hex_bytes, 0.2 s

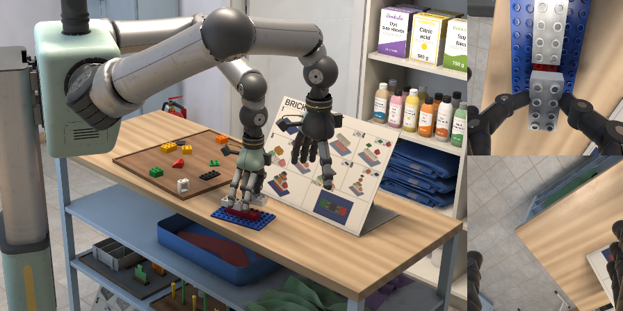R 192 692 1533, 0 100 0, -28 0 96, 126, tips 0 -75 145, 23 74 147, 0 74 147, -23 74 147. L 58 896 1814, 0 100 0, 52 0 86, 25, tips 0 22 144, 23 -79 145, 0 -21 146, -23 -78 145. Base. Camera 1835, 0 39 92, 100 -1 0

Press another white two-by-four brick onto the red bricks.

80080080080080080000080080080080080080080080080080080080080A7F28378267ED800EC0800800800800800800800800800800800800800800800
